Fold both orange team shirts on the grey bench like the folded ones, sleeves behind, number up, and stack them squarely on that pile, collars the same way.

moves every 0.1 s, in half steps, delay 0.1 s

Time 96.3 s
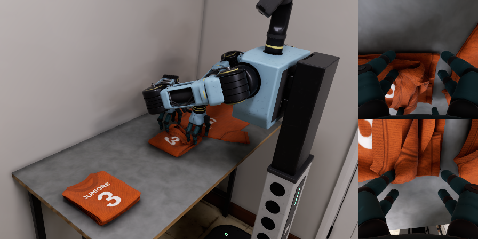C527 R531673555506600508561490579071t518457631i519544631m481544631r481456631e569600612 L499672579506600508561490579071t519544631i519456631m481456631r481544631e487606500

hold
R501484497 L501492497
R499472494 L500486496
R496470491 L499484494
R492478486 L500488489
R485490481 L496494486
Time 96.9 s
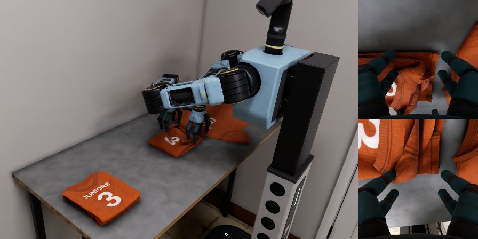C527 R531670555506600508561490579071t518457631i519544631m481544631r481456631e568599612 L499671579506599508561490579071t519544631i519456631m481456631r481544631e486606499

R477496473 L494498481
R473500468 L493500479
R472504467 L493500479
R476506471500500500500 L492502482
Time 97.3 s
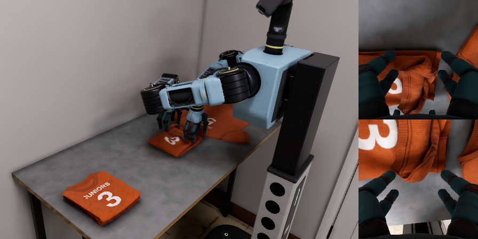C527 R527669551506599508561490579071t518456631i519544631m481544631r481456631e565599609 L498670577506599508561490579071t519544631i519456631m481456631r481544631e485606497

R481510478 L496506486
R489520485 L496514491
R494530492 L499520494
R502526499 L502516499
